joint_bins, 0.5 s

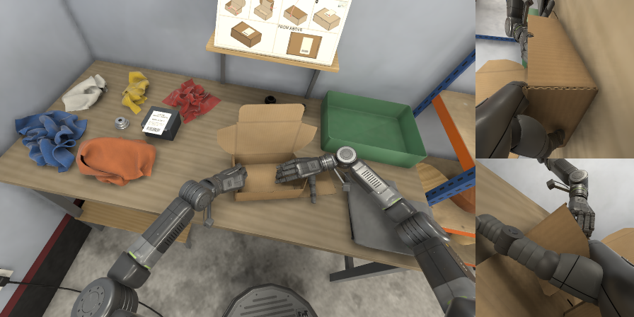R joints 61 30 -52 63 120 -68 -96, 574 -88 -9, 17 50 -85, -19 86 47, 58, tips 121 28 50, 22 106 124, 3 94 125, -13 87 121, -29 103 103. L joints 62 48 -62 99 81 -33 -68, 589 127 30, 69 -13 -72, 4 99 -14, 7, tips 15 -40 123, 21 -60 124, 4 -62 124, -13 -64 120, -28 -65 109. Torso joints 197. Base. Camera 211 214 734, 54 -14 -83, -16 -99 6

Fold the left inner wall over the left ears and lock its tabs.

128 128 128 128 128 128 128 153 128 128 128 128 128 128 129 129 129 128 128 128 128 128 128 132 125 123 130 107 120 142 0 128 128 128 128 130 128 128 128 128 128 130 128 128 129 128 128 128 128 128
